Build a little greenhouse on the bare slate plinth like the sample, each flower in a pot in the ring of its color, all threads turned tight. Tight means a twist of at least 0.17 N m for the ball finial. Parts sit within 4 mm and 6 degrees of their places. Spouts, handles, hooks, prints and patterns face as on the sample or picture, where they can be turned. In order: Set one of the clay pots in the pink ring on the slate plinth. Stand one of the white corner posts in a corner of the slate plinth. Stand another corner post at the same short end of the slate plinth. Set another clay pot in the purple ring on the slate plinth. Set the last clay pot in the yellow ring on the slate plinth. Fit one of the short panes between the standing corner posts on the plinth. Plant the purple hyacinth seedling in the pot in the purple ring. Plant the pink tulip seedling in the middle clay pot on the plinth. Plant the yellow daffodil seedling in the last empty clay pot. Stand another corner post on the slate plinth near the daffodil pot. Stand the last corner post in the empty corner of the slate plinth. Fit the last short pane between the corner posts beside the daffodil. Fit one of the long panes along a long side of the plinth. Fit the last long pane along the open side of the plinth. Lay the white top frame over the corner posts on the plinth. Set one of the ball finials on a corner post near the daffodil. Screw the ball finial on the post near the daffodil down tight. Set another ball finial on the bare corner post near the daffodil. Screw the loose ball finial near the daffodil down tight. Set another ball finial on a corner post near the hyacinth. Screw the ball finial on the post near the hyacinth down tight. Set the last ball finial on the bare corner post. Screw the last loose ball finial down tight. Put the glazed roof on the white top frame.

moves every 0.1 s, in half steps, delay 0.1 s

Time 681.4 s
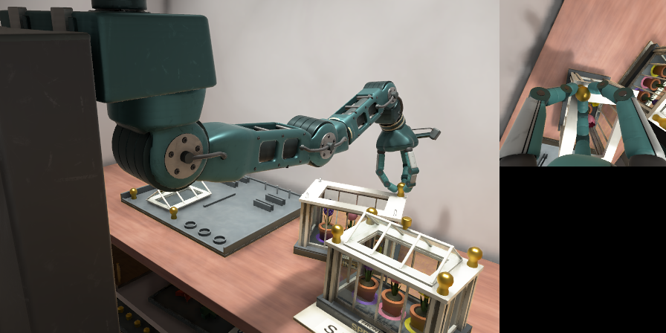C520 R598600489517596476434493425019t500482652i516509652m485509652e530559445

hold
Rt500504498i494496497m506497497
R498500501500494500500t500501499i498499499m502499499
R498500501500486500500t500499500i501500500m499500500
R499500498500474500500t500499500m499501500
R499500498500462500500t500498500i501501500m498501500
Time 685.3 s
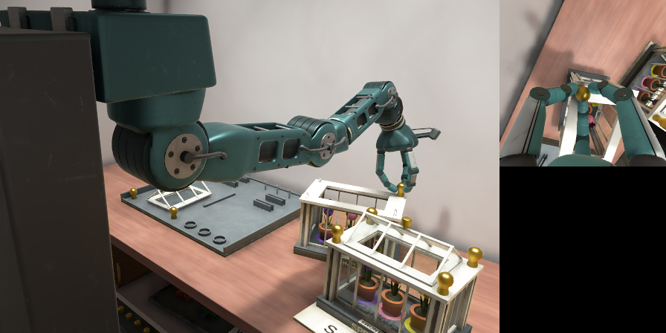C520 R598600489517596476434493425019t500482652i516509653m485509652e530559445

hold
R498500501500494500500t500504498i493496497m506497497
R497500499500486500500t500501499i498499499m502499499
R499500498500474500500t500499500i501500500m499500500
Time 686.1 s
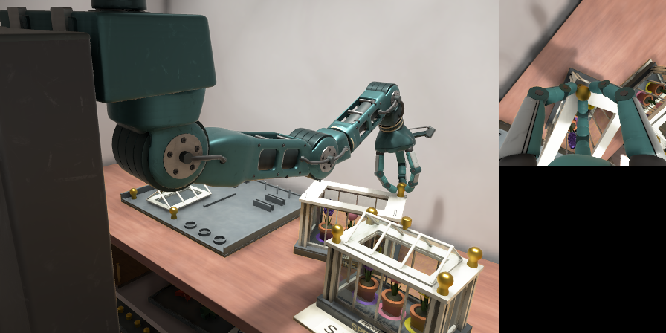C520 R597600489523596481457493410023t500480652i518510653m483510652e531566442

R499500494499396503500t500499500
R501500495499388503500
R501500495501390502500m499501500
R502498496501410502500t500499500i500500499
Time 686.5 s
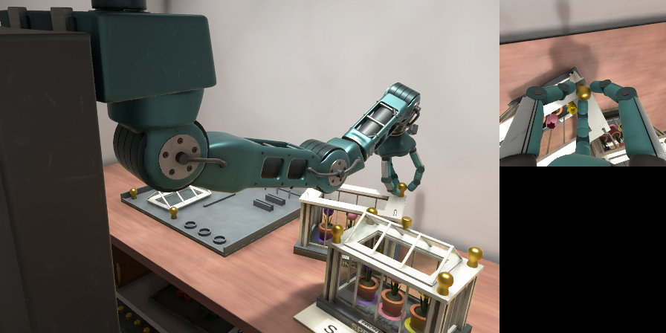C520 R597600489529596500525492404027t500478652i519511653m482511652e536568435

R503498498501432502500
R500498500500454500500
R499500498500478500500
hold
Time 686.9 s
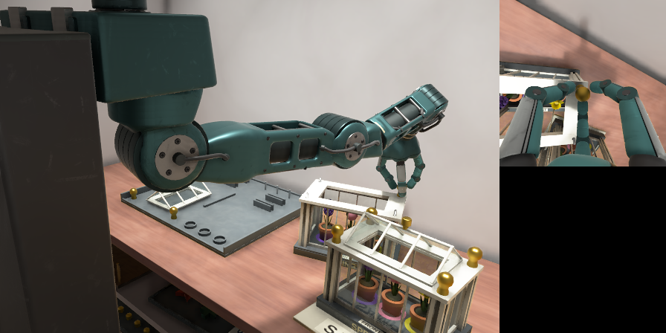C520 R598600489524596515570493429028t500478652i519511652m481511652e541553432

hold
hold
hold
R500498500500502500500t500502500i498499500m502499500
R498498501500506500500t500505500i496498500m504498500
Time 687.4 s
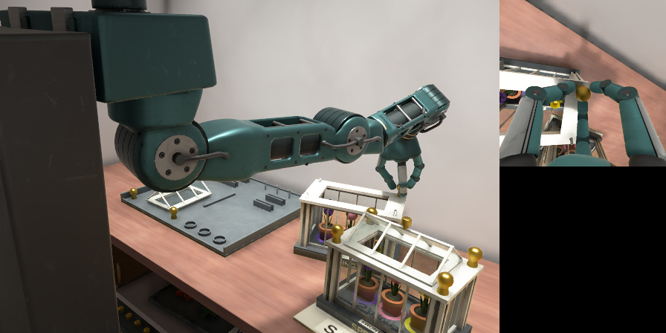C520 R597600489524596515572493431028t500477652i519511652m481511652e541552432

R498500501500510500500
R498502501500514500500t500505500i496498500m504498500
R498502501500528500500t500499500i501500500m504497500
R498502501500542500500t500502499i496498498m504498498
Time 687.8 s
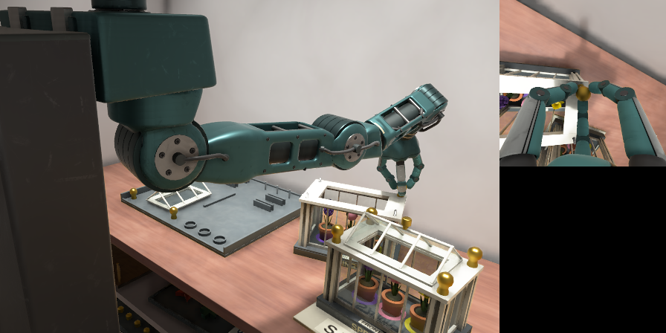C520 R597599489525596514567493426021t500482653i517510653m483510653e541556432

R499502503500554500500t500506497i491495496m508496496
R500500504500566500500t500509496i487492494m510494494
R500500504500584500500t500506498i491495496m506496497
R500500504500600500500i492495496
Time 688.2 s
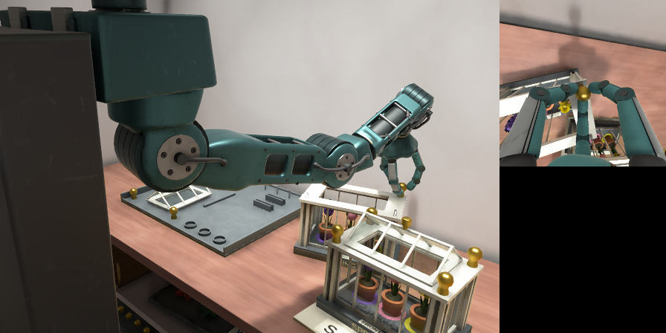C520 R597600489528596503536493407019t500482652i517510652m485509652e537566434

R500500504500610500500
R500500504499610498500t500506497i492495496m507496496
R502500503499594498500t500507497i491494496m508495496
R502500503499570498500i489493495m509495495
